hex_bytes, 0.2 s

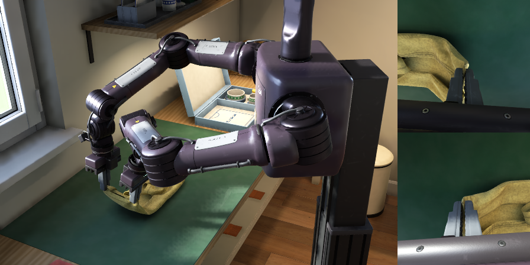R -318 853 1288, -5 100 -2, 53 5 84, 4. L -216 856 1221, -21 97 14, -53 1 -84, 3. Base. Camera 954, -1 46 89, 100 2 0

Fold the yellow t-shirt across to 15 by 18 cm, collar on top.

8028297D5816811800FFF7F17D37D37F17EA802FFC800800800
